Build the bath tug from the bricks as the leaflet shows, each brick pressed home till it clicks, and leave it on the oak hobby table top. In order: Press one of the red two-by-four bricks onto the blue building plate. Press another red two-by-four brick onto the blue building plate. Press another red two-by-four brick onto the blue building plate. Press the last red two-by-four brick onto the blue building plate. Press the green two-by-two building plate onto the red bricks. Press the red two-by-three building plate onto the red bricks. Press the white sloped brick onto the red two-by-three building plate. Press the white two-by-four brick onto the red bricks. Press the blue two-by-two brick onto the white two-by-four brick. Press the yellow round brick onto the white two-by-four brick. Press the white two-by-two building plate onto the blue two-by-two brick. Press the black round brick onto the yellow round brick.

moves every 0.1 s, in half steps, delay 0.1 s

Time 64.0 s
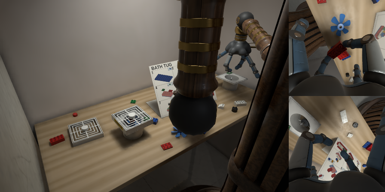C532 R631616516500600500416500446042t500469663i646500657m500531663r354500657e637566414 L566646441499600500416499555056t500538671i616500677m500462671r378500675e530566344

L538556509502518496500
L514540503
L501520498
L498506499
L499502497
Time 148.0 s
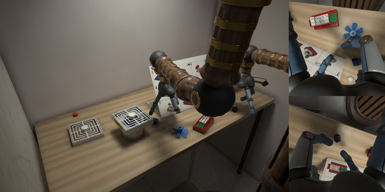C532 R632651486500600500401500489041t500470663i646500658m500530663r357500660e670562391 L543642457537593499496500400041t500531663i646500657m500470662r354500657e546566359

hold
hold
hold
R506488506 L508506507500498500500
R517474519501500498500 L516514516
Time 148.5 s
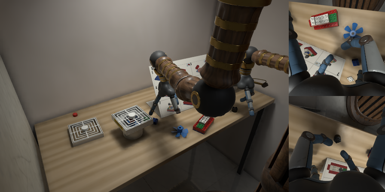C532 R633651487500600500401500489041t500470663i646500658m500530663r357500660e670562391 L544642458537593499496500400041t500531663i646500657m500470662r354500657e546566359

R541456545 L518526517
R563446568 L515536515
R572458578 L508530507
R571478575 L503518499
R552492551 L499510497
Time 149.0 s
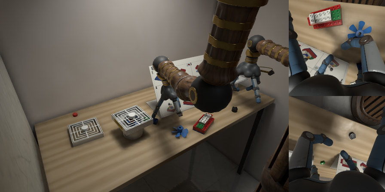C532 R648641505499600500401500489041t500470663i646500658m500530663r357500660e664565401 L547650461538593499497500400041t500531663i646500657m500470662r354500657e546565363

R527496526 L499508497500500500500
R510498507
R503498499
L502502492499498497500
L505502487
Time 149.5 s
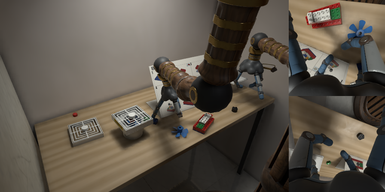C532 R652641508500600500401500489041t500470663i646500658m500530663r357500660e662566404 L547651461536593499497500400041t500531663i646500657m500470662r353500657e546566363

L511502476500494496500r501500501
L517500464500490496500
L520500454499488497500r503501503
L521500452499486497500
L523500453502486496500r503501503
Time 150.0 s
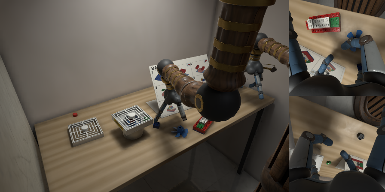C532 R652641508500600500401500489041t500470663i646500658m500530663r357500660e662565404 L551651453536593502506500400041t500531663i646500657m500470662r353500656e549567351

L523502453502488496500r503501503
L521502452499488497500r502501502
L520502454499486497500r501501501
L521502452500486496500
L521500452500488496500
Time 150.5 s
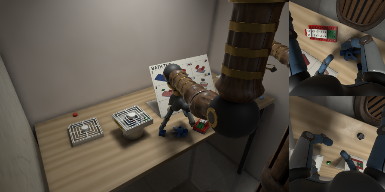C532 R652641508500600500401500489041t500470663i646500658m500530663r357500660e662566404 L557651441535593507518500402041t500531663i646500657m500470662r353500656e552566336

L519500456499488497500r500501500
L518502459499488497500
L512502470500492496500
L507500483502496496500r501501501
L502498492
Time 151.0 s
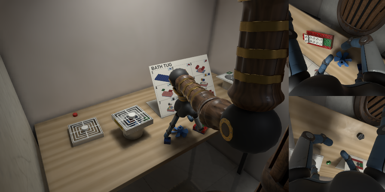C532 R652641508500600500401500489041t500470663i646500658m500530663r357500660e662566405 L561651433535593510526500403041t500531663i646500657m500470662r352500655e555564326

L500496496499498497500
L499490497r502501501
L501486498r502500501
R499498497 L501482498r502499501
L499480497r500499500
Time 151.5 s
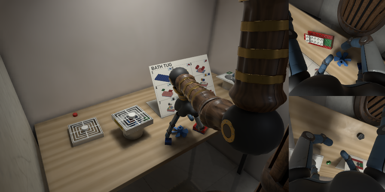C532 R652641508500600500401500489041t500470663i646500658m500530663r357500660e662566405 L561648433536593510526500404041t500531663i646500657m500470662r355501657e555564325

L491484495499492502500
L482490490499480506500
L460496481495458513500
L439498474489434519500
L425498471484418521500
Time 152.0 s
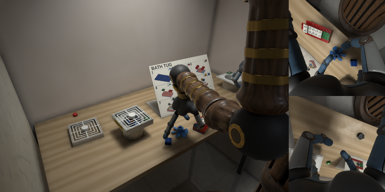C532 R652641508500600500401500489041t500470663i646500658m500530663r357500660e662566405 L552646429523596514555499417041t500531663i646500657m500470662r354500657e559562319

L419500469481414522500
L419500469476414519500
L423504474476418514500
L440516481481438510500
L464526487485462506500
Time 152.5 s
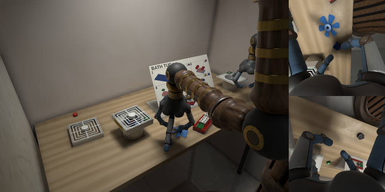C532 R652641508500600500401500489041t500470663i646500658m500530663r357500660e662566405 L531648422501600503597500478041t500531663i646500657m500470662r354500657e564563323

L483524493494484503500
L494518494497496501500
L500510496500500500500
hold
hold
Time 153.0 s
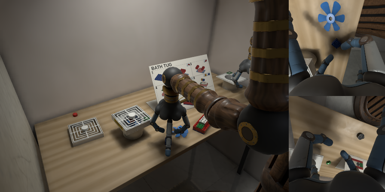C532 R652641508500600501401500489041t500470663i646500658m500530663r357500660e662566405 L529652421500600500599500485041t500531663i646500657m500470662r354500657e563563325

hold
L498500499
hold
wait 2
L499502497
L499510497
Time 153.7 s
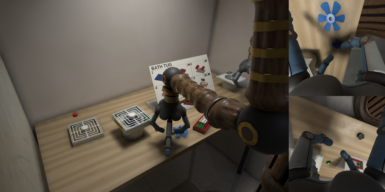C532 R652641508500600500401500489041t500470663i646500658m500530663r357500660e662566405 L528652421500600500599500485041t500531663i646500657m500470662r354500657e563563325

L497526496
L497538496
L497542496
L499542497t500497500m500502500
L499530497t500492500m500508500
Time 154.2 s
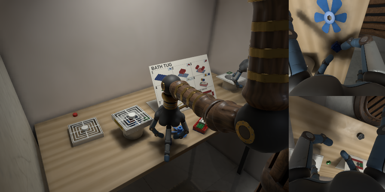C532 R652641508500600500401500489041t500470663i646500658m500530663r357500660e662566405 L528662421500600500599500485040t500530663i646500657m500470662r354500657e562564327

L501514498t500488500m500511500
Lt500488500m500512500
L501500498t500498499i499500501m500504498r501500501
Lt500498496i496500503m500506495r503500503
Lt500497496i494500505m500507494r504500504
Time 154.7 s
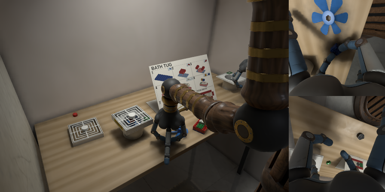C532 R652641508500600501401500489041t500470663i646500658m500530663r357500660e662566405 L528664421500600500599500485025t500522663i644500659m500478663r355500658e562564328

Lt500493496i494500505m500510495r506500505
Lt500492496i496500504r507500505
Li495500504m500511494r506500504
L499492497t500491495m500512493r504500503e494500494
L501480498500502500500
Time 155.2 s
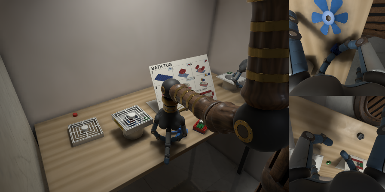C532 R652641508500600500401500489041t500470663i646500658m500530663r357500660e662566405 L528663421500600500599500485024t500522664i636500666m500478664r364500665e562564327

L513456505500504500500t500491494i497500502m500514491r503500502
L530434516500508500500t500491493m500515490r503500502
L559428534500516500500t500490493i497500502m500516489
L582436549500524500500m500517489r502500502
L595458559500528500500t500489492i497500502m500518488r502500502
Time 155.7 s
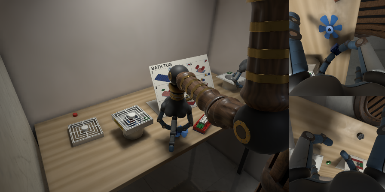C532 R652641508500600501401500489041t500470663i646500658m500530663r357500660e662566405 L540648428500600500596501473024t500521664i633500668m500477664r367500668e561564327

L600482563500528500500
L601496562498528499500t500488491i497500502m501519486r503500501
L601498562501528498500
L601498562501528498500t500487490i498500501m500520485r502500501
L595498559501528498500i498500501m500521484r501500501
